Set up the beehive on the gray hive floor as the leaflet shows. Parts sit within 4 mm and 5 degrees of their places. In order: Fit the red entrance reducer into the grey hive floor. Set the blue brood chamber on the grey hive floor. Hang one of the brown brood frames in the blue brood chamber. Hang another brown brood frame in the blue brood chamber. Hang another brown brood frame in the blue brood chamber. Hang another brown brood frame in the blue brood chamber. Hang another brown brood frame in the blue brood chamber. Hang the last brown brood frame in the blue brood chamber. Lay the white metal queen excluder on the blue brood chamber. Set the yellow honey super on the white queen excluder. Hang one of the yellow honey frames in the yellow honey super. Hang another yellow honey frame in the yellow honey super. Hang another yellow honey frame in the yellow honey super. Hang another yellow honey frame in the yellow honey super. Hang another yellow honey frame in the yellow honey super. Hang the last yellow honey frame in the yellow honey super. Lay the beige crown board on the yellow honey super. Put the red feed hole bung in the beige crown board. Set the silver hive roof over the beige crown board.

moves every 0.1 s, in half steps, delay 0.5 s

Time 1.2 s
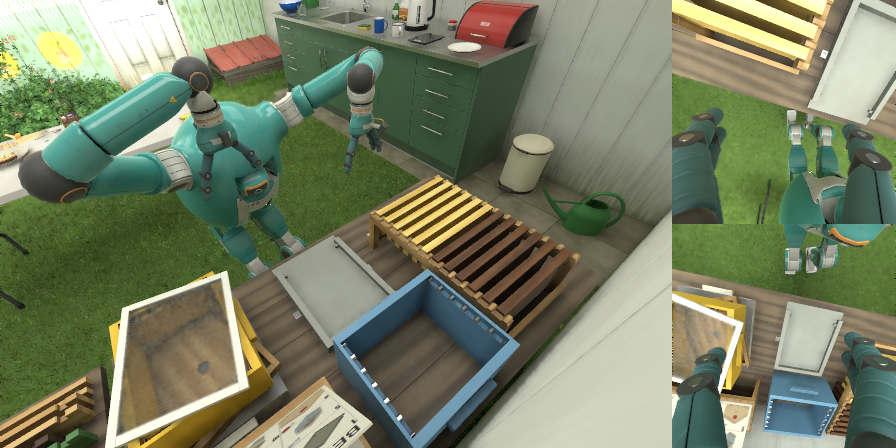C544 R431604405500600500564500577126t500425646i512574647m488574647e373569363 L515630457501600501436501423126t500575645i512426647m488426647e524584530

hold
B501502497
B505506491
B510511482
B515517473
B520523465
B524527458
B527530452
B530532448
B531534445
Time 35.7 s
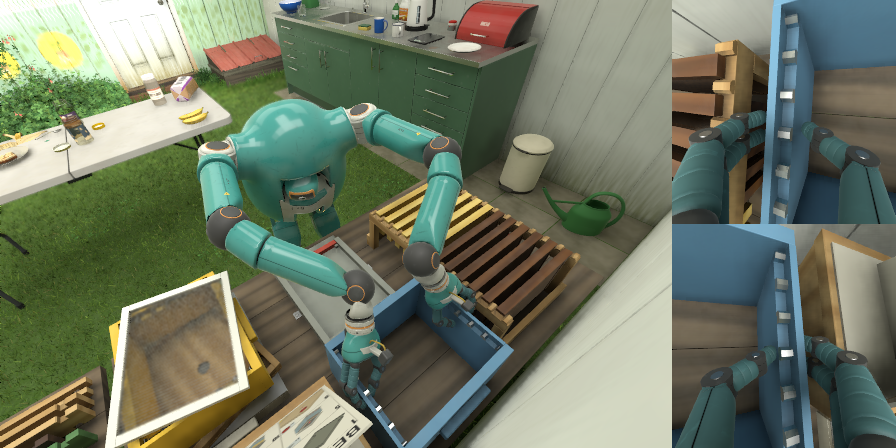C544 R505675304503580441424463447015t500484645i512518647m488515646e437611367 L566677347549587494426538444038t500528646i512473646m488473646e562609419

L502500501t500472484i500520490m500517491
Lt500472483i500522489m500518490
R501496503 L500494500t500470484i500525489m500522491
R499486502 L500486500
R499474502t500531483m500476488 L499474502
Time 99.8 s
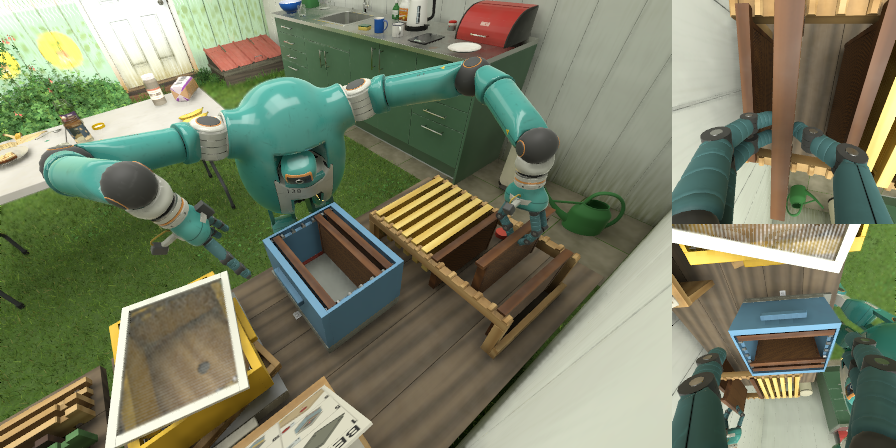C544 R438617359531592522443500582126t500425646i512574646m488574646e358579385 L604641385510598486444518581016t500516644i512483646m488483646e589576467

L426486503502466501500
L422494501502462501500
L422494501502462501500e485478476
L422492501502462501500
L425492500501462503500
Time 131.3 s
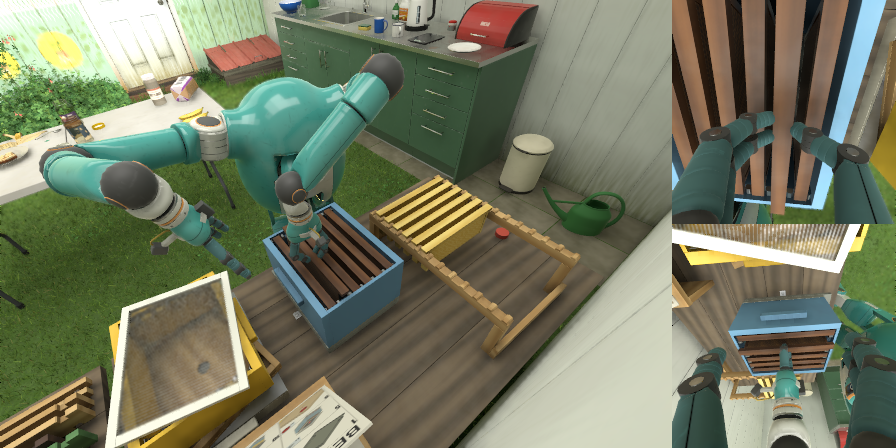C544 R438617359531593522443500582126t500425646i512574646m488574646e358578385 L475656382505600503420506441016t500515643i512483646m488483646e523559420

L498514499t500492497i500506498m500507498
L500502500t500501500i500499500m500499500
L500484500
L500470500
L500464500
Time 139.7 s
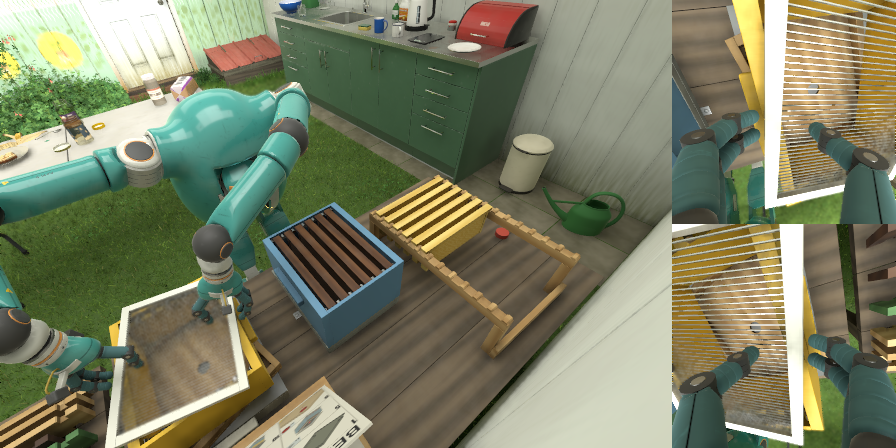C544 R378657313521597509410523463054t500464646i512535646m488534646e316585362 L425659342480598491410478462054t500536645i512465647m488465647e467587414

R507472504m500491500 L494472498i500510499m500509499
R507480504i500490499m500490499 L494480498i500511499m500510499
Ri500489499m500488499 Li500512499m500511499
Ri500488499m500487499 Li500513499m500512499
Ri500487499m500486499 Li500513498m500513498
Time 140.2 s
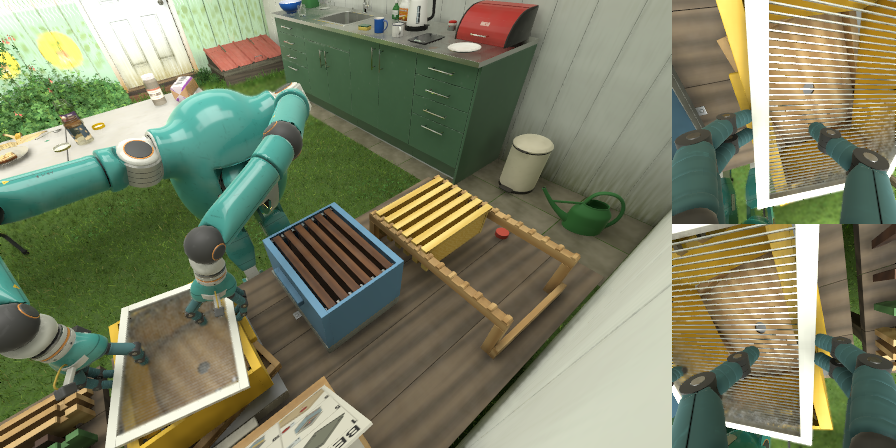C544 R380655313520598508410522463060t500464646i512541647m488541647e317585362 L423657341480598492410478463060t500536645i512459647m488459647e465587414

Ri500486498m500486498 L493496500i500514498m500514498
R514496507i500486498m500485498 L498496503499500502500i500515498m500515498
R533494519501498498500i500485498m500485498 L513492516499498502500i500515498
R557490533501496498500i500485498m500484498 L532488531499496502500i500515498m500515498
R580486549501494498500 L553484550499494502500i500515498m500515498
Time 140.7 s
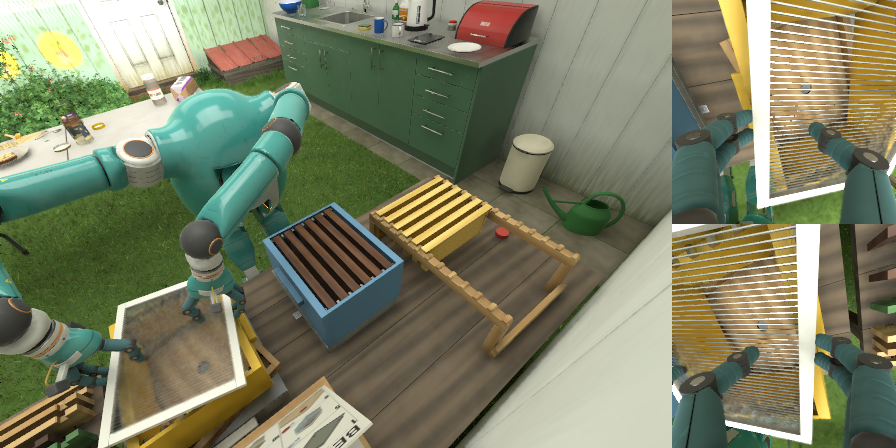C544 R380652313520598508410522463060t500464646i512540647m488540647e317584362 L423654341480598492410478462059t500536645i512460647m488460647e465586414

R595484559502492497500i500485498m500484498 L565482561498494503500i500516498
R601482565502492497500i500485497m500483497 L571480567498494503500m500516498e595442549
R600484562502492497500i500484497 L569482566501494503500e582452550
R589488557502492497500i500484497m500482497 L559484556501494503500i500516497m500516497e565462546
R578494549502494497500 L548490544i500517497m500516497
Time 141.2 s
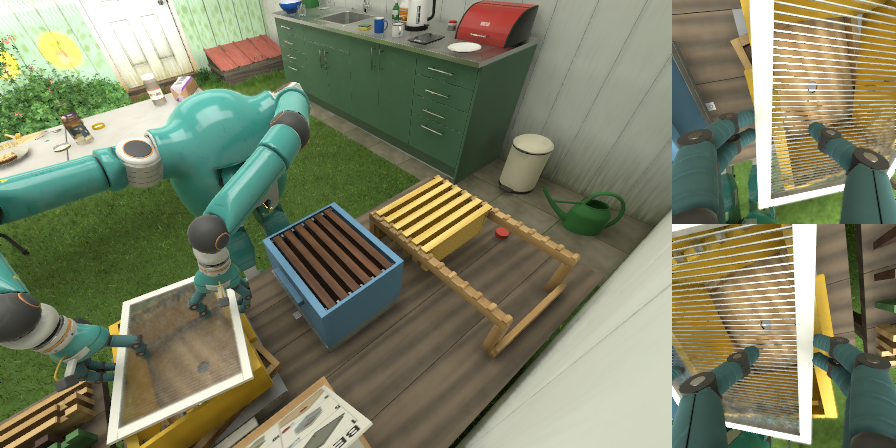C544 R386651317520598508410521462058t500464646i512538647m488538647e319585360 L429653346481598491411479460057t500536645i512462647m488462647e477579417

R562496541501496496500i500484497m500482497 L535492533498498503500
R558496539501496496500 L530494530498496503500m500516497
R571496548502494497500m500482497 L541494539498496503500i500517497m500517497
R588496559502492497500m500482497e563506475 L558494551498494503500
R600496567502492497500 L569494558498494503500i500518497
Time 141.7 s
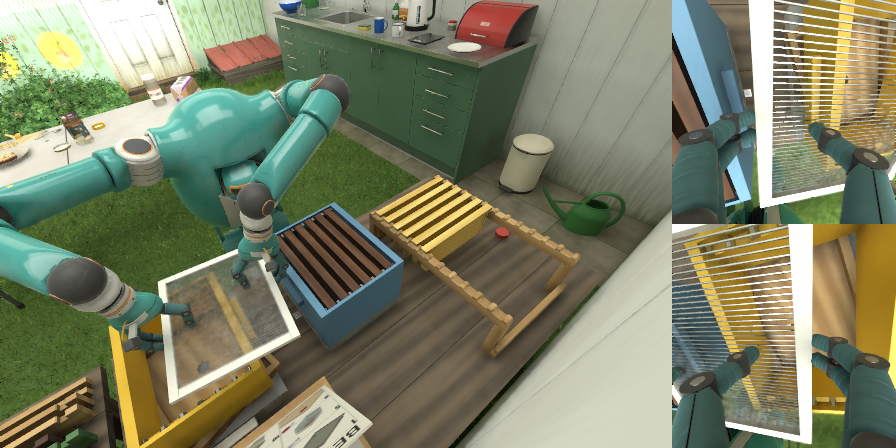C544 R408648331519598510413521456056t500464646i512536646m488537647e329587354 L449650364481598490413479455056t500536645i512463647m488463647e499567430

R605496570502492497500i500484498m500481497 L571492562498494503500m500517497
R604500572502492497500 L571496562499494502500
R605496570501492496500 L571494559497494501500i500518497m500518497e549490578
R602496571503492495500m500481496 L569494558496494502500i500519497e541492578
R594496565503492495500i500483497e592504496 L563494554496494502500
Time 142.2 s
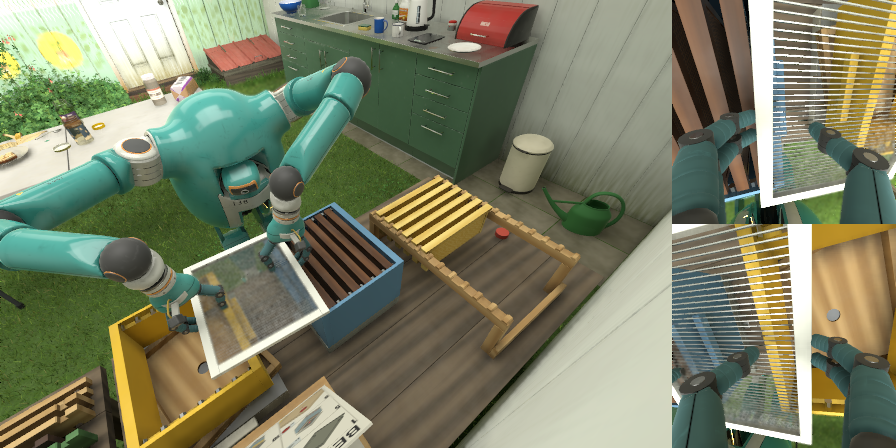C544 R424647342518598510415521452056t500464646i512536646m488537647e342588348 L464650377481598490416479450056t500536645i512464646m488464647e513563443

R577496554m500480496 L547494541496496502500
R556496542502496497500 L529492524i500519497m500518497
R534498528m500480496 L509496508499500502500
L496494495i500520497m500519497
hold
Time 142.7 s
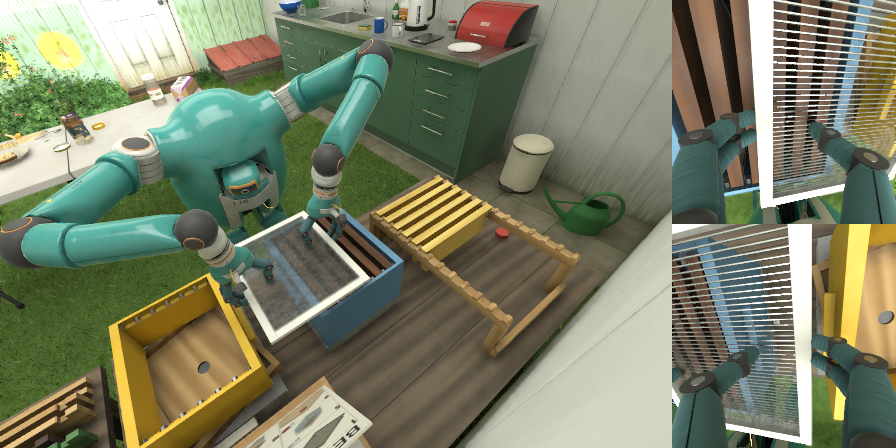C544 R448648358517598512418521446055t500464646i512536647m488536647e365591345 L486650395482598488419479445056t500536645i512464647m488464647e526561465

Rm500479496 Li500520496
hold
Lm500518496
R515498517 L493496493
R527502528503500495500i500483496 L506500502
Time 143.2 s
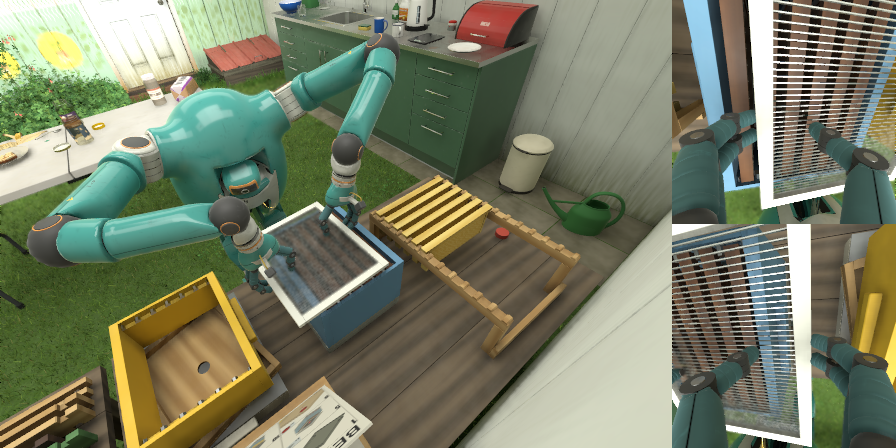C544 R456648363516598512420520444055t500464646i512536647m488536647e372591345 L493650401483598489421479443055t500536645i512464647m488465647e528562471

R543508541m500478496 L522506514
R555512551502502497500 L535510523495504504500
R555514554 L537514524
R547516546503502495500 L525514517496504502500
R534516532 L510514507
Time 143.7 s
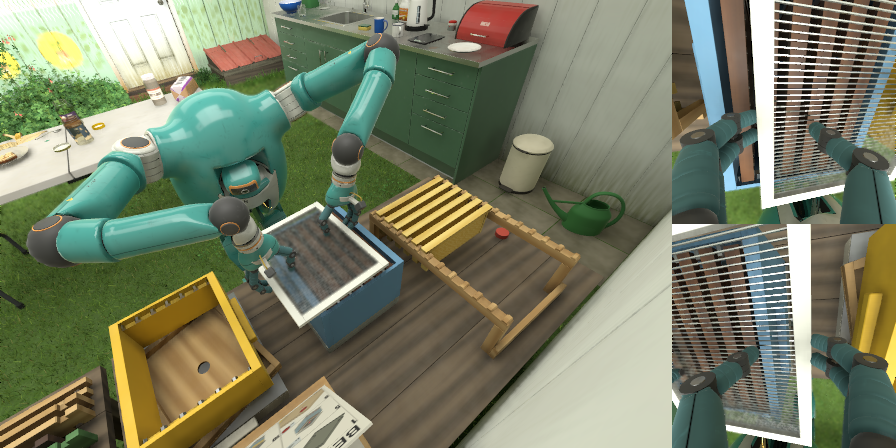C544 R457648363517598512420520444055t500464646i512536647m488536647e374592345 L494650402483598489421480443055t500536645i512465647m488465647e529562472

R523516523 L498514499
R515514517 L493512496
R508506513m500478495 L494504494
R503498507 L498498496
R499498504 L501496498i500519496
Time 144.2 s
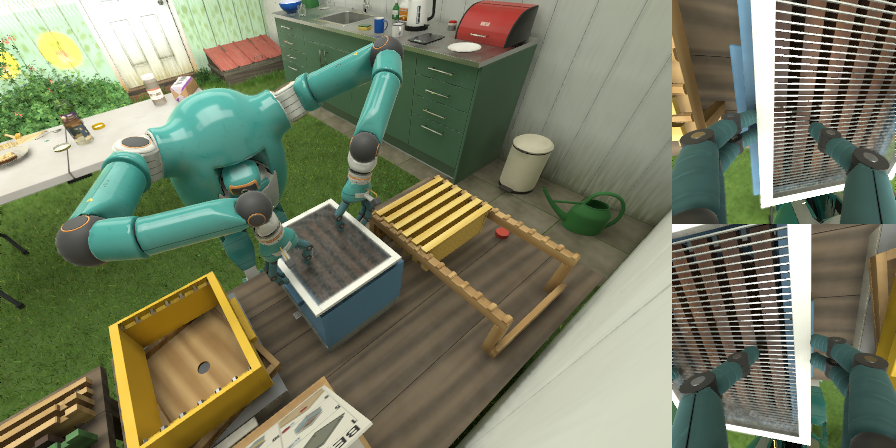C544 R466653372517598511419520446055t500464646i512535646m488536647e384595347 L504655410482598489420479444055t500536645i512465647m488465647e533567481

R498496503i500487498 L501496498
R497496501m500485497 L502496501i500514496m500513497
R497496501i500492499m500487497 L502496501i500512497m500510498
R499496502i500496499m500490498 L500498500i500508498m500507499e497494501
Ri500499500m500493499 Li500505499m500504499
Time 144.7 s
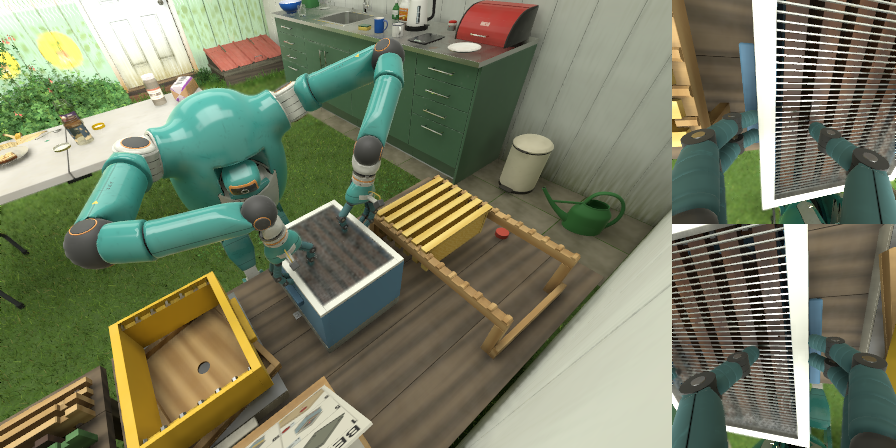C544 R466656372517598512419521446050t500464646i512531646m488531646e383596346 L506658411482598489420479444051t500536645i512468646m488468646e534568483

Ri500501500m500496499 Li500503500m500501500
Ri500503501m500498500 Li500501500m500499500
Ri500504501m500499500 Li500499500m500497500
Ri500505501m500500499 Li500498500m500496500
Ri500506501m500501500 L498498499i500497501m500496501
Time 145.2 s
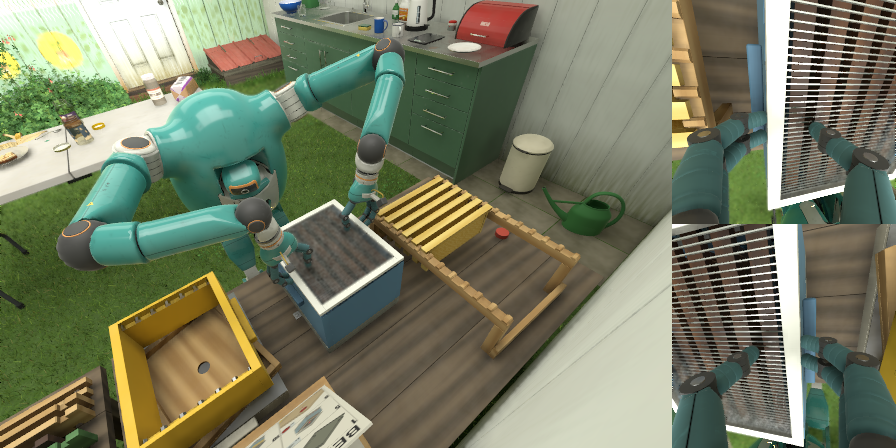C544 R465655371518598512419522446044t500464646i512525645m488525645e381596346 L507658412481598488420478445044t500536645i512475645m488475645e534567484

R502500501i500505501m500502500 Li500496501m500494501
R502486501i500504500m500503500 L500484500i500496501
R500460500m500503500e499472502 L500460500i500495501m500496501
R493442496t500503499i500497499m500498500 L495442497t500497500i500502500m500502500
R482440488499500502500t500512498i500490498m500491499 L483440489499500497500t500487497i500511498m500510498
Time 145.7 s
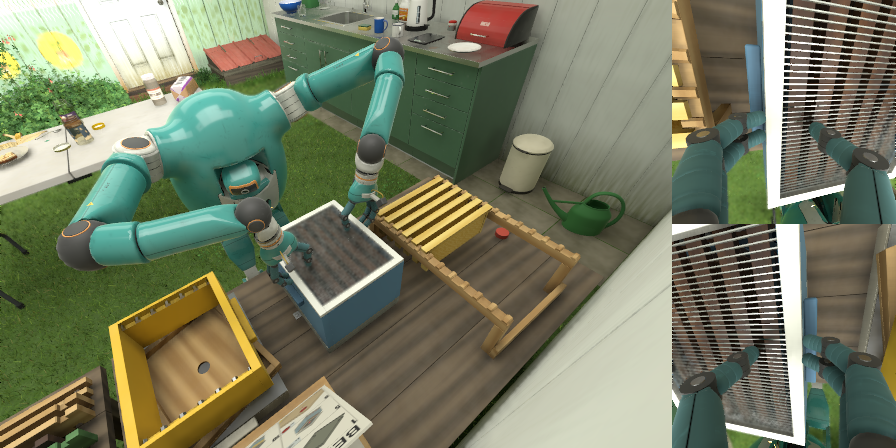C544 R465655371519597513419522446048t500464646i512530646m488528646e381596346 L507657412481597488420478445048t500536645i512472645m488471645e534567484

R463458473497500505500t500503500i500497500m500500501 L465458474499500494500t500496500i500503500m500503500
R441478458493500507500t500509498i500494499m500495499 L442480454498500492500t500485497i500510498m500511498
R422496448490500508500t500497501i500503501m500505501 L425496440498498489500t500504501i500495501m500497501e466470415
R412504441489500509500 L416502434496498488500e454468404
R410506440489498509500 L414504435496500488500e446474401
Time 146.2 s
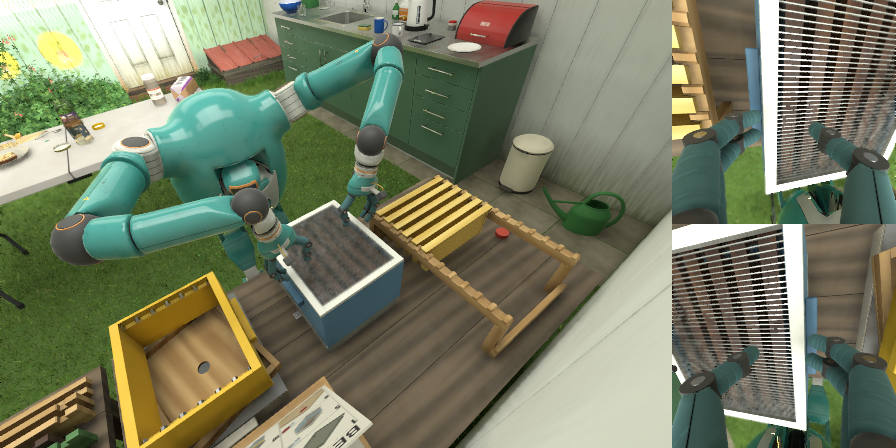C544 R464646371519597512419523446049t500465645i512533646m488530646e380590346 L506648411482597487420478445050t500535645i512469647m488467647e533564486

R410506440489498509500 L414506435496500488500t500503501e439478404
R410502440489498509500 L415504433494498487500e428478406
R410506440488500511500 L415506433496498488500e420486408
R410506440488500511500 L413506432496498488500
R410506440489498509500 L415506433496498488500
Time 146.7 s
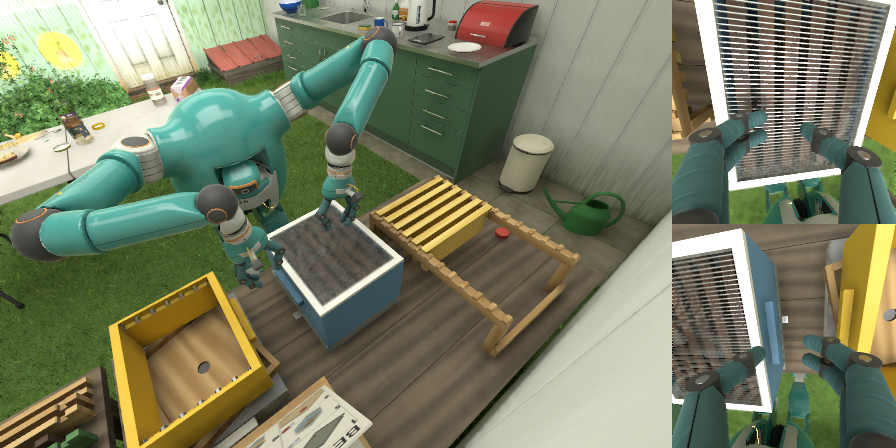C544 R445643358512599505418513444044t500469645i512530646m488530647e362587345 L489645397491598485418484445042t500530645i512471646m488471646e523557464

R410504440489498509500 L415504433494500487500
R410506440488500511500 L415506433494500487500
R409506442488500511500e443486527 L415506433496500488500
R412506441489500509500 L416506432496498488500
R412504441489498509500 L415506433494498487500
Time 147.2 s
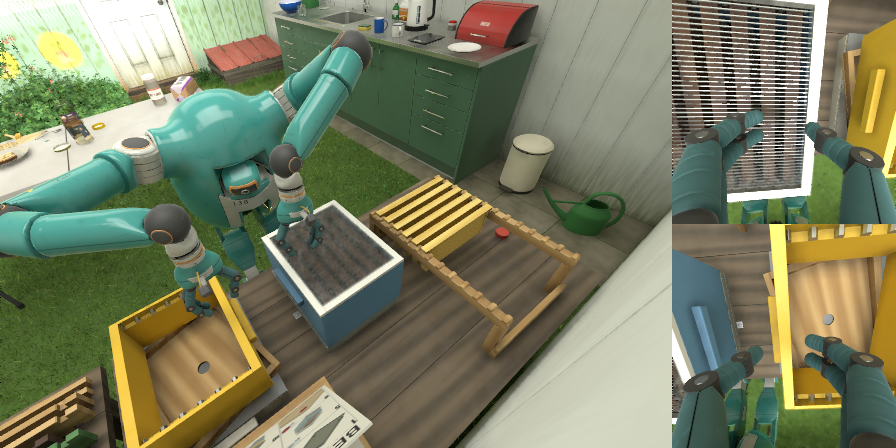C544 R421644342504600494418500443046t500468646i512531647m488531647e342585349 L466646379503598482417492444045t500532646i512469647m488470646e501554440

R410506440489498509500 L413508432494500487500e388540459
R415508443489500509500 L420508437496500488500
R426512453490500508500 L430512443495500489500
R447520464491500506500 L448520458496500492500
R468534479495500504500 L471532476
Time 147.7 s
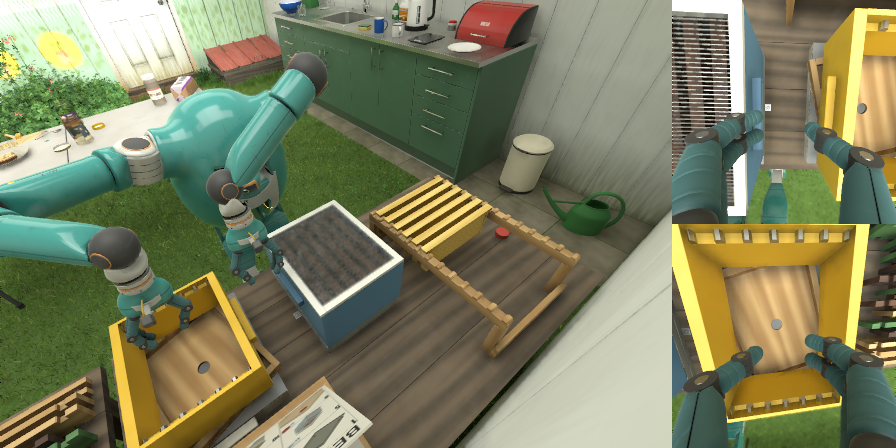C544 R397646325495599484419487443046t500468646i512531647m488531647e327582356 L443647360515597479418501443045t500532646i512469647m488470646e474560423

R487534491 L489532488
R497518498 L499518494
R501504498 L498506499
hold
L500500500
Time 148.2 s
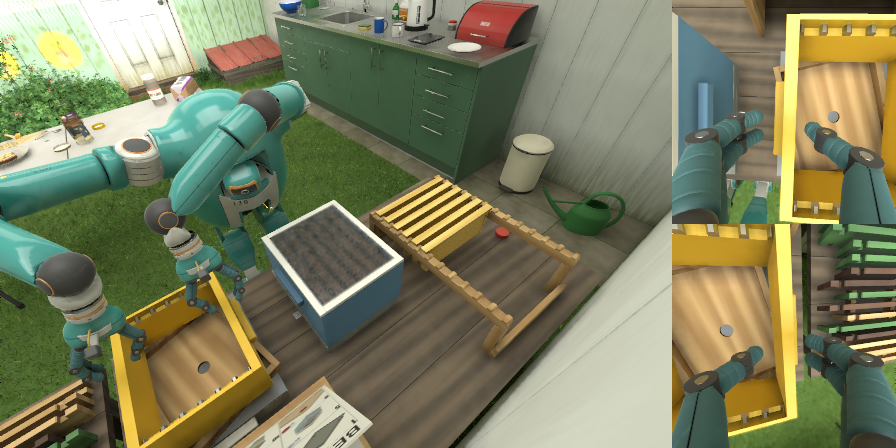C544 R378650312489596475421476444046t500468646i512531647m488531647e319583361 L425651346525594476418507443045t500532646i512469647m488470646e452574417

hold
hold
hold
R497518498t500504500i500496500m500496500 L506516502498498499500t500496500i500504500m500503500
R496536495t500508498i500494499m500494499 L512532503498496499500t500492498i500506499m500506499
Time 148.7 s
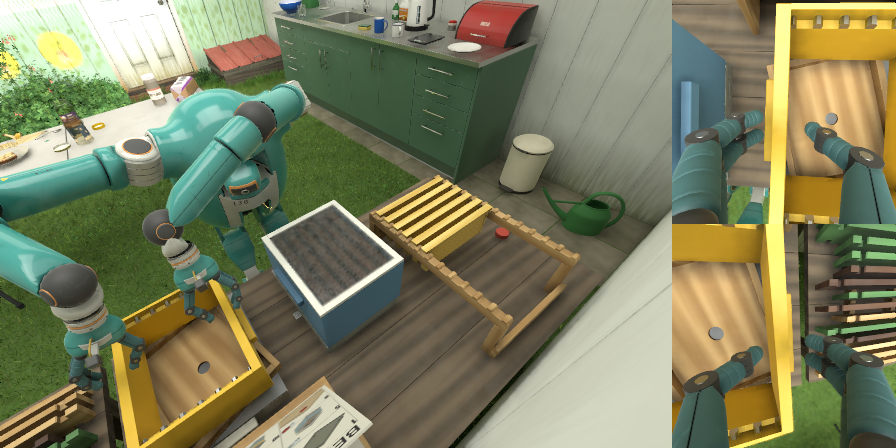C544 R377653311489596475421476444046t500468646i512531647m488531647e319583361 L424655345525594476418507443045t500532646i512469647m488470646e451576416

R496542495t500503500i500497500m500497500 L512540503501496498500t500497500i500503500m500503500
R499540497t500509498i500493499m500493499 L507538500t500490497i500508498m500508498
R498538499t500499501i500500501m500500501 L502536501t500502501i500499501m500500501
R500534500m500501500 L500532500
R500520500t500496501 L500520500i500497501m500497501
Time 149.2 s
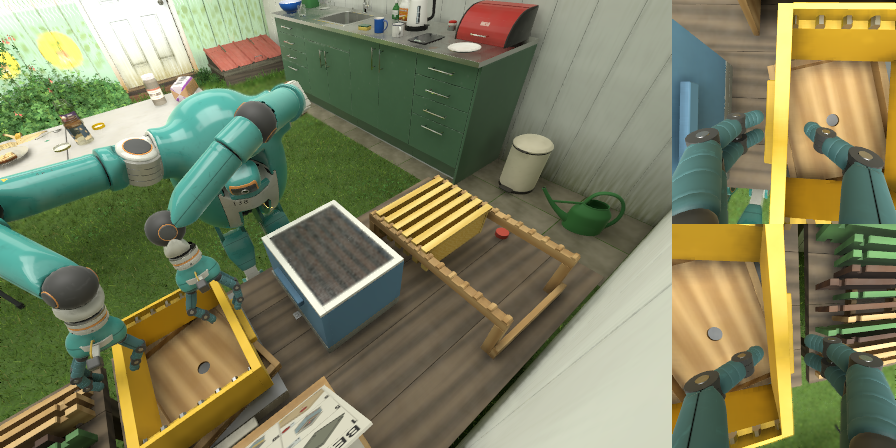C544 R376657311488596475421476444040t500471645i512528646m488528647e319584360 L426658345525594476419507442040t500529645i512472646m488472646e452577416

hold
Ri500501500
Rt500504500i500495499m500496500 Lt500496500i500505500m500505500
Rt500512500i500487499m500489500 Lt500488500i500512500m500512500
Rt500512500i500487500m500489500 Lt500488500i500512500m500512500
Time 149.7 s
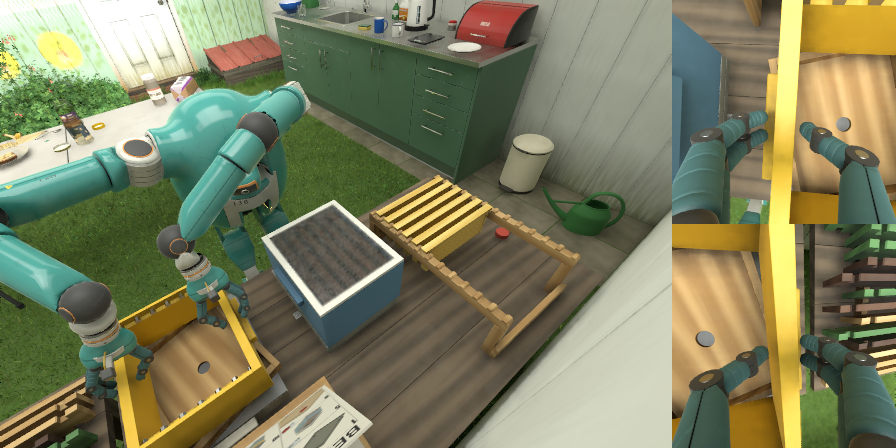C544 R376666310488596475421476444036t500473645i512526647m488526646e320587359 L426667345526594476419508441037t500528645i512473647m488474647e451583415

Rt500510500i500490500m500489500 Lt500494500i500505500m500504500
Rt500506497i500496498m500496498 Lt500492497i500507498m500506498
Rt500517491i500487493m500489494 Lt500481491i500514494m500514494
Rt500528484i500478489m500480490 Lt500471483i500523489m500522489
Rt500528483i500476488m500479490 Lt500470482i500523488m500522489
R500494500t500529483i500475488m500477490 L502496501t500470483i500524489m500523490
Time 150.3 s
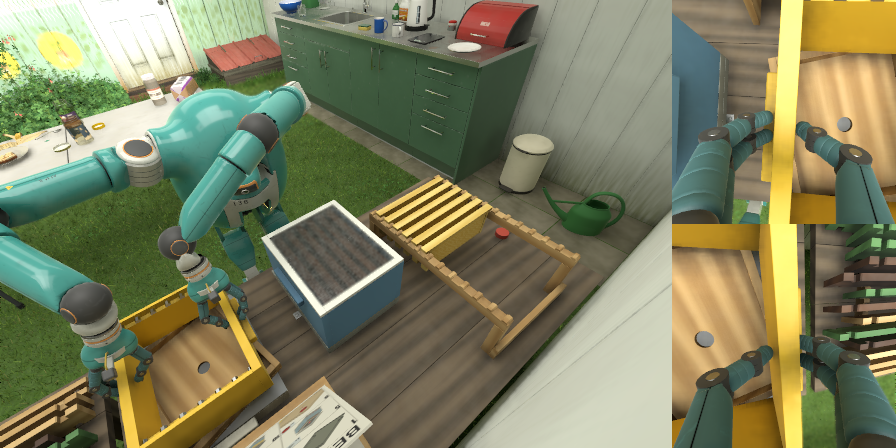C544 R376666310488596475421476444018t500482646i512517647m488518647e320587359 L426667345526594476419507441018t500519646i512483647m488484647e451582415

R500486500t500528484 L502486501m500523490
R500474500 L500474500
R500466500 L500466500m500523489
R500464500 L499468502
R500474500 L499474502
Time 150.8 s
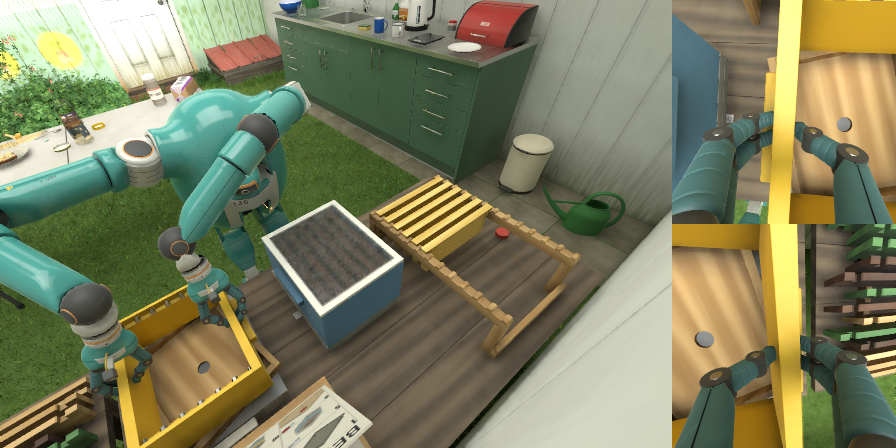C544 R376667311489596475421476444014t500485644i512516646m488516645e320587359 L426667345526594476419508441014t500516644i512485646m488486645e451583415

hold
hold
hold
hold
hold
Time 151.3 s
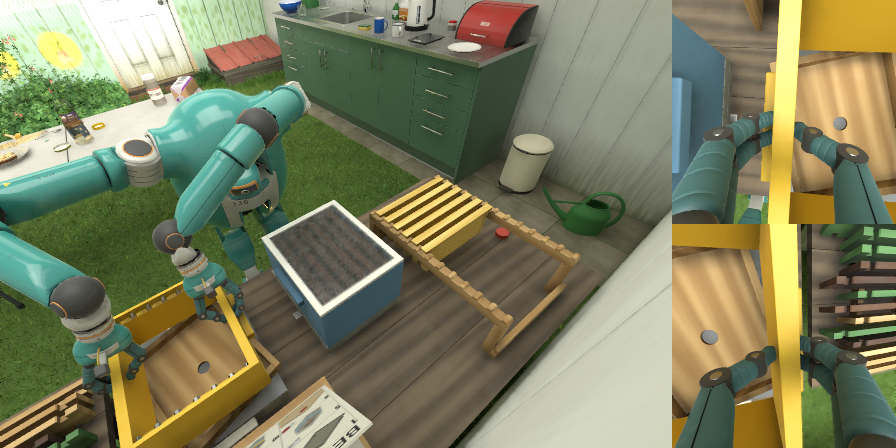C544 R376660310489596475421476444014t500485644i512516646m488516645e319585360 L426661345526594476419508441014t500516644i512485646m488486646e452579415

L502498504
hold
hold
hold
R511478509 L512478511
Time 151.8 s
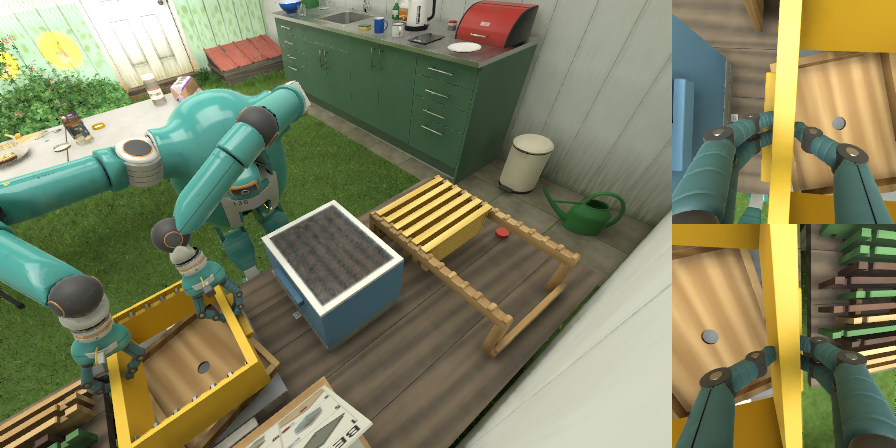C544 R376660310489596475421476444014t500485644i512516646m488516645e319585360 L426660345526594476420508441014t500516644i512485646m488486646e452579415

R525460519 L527458521
R540438529497500501500e512484496 L541436532
R549424538e520480492 L550426541e554418531
R556416542e525482488 L555416544e555414539
R557418545e534484485 L557418545
R562424548 L562424548
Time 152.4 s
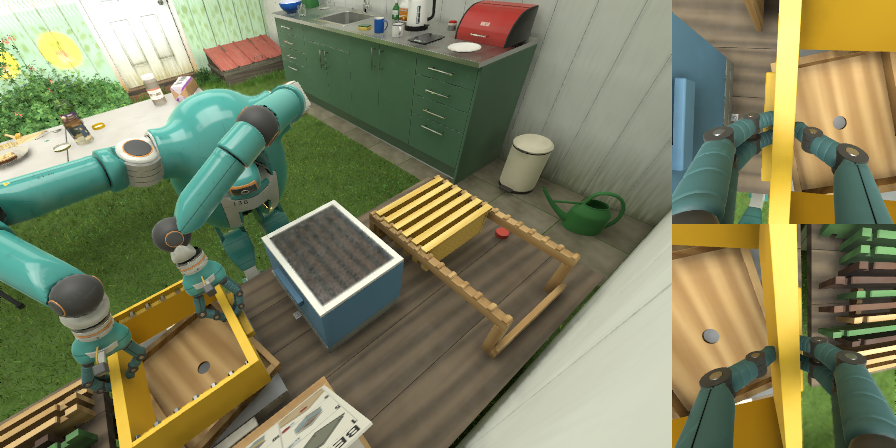C544 R378658312489596475421476444014t500485644i512516646m488516645e320584359 L428658346526594476420507441014t500516644i512485646m488486646e455574416

R568428550 L566430552
R573440556 L570440557
R577452561500502500500 L575450560
R580464563 L579464562e568458564
R585474564500500500500 L583474563e569468566
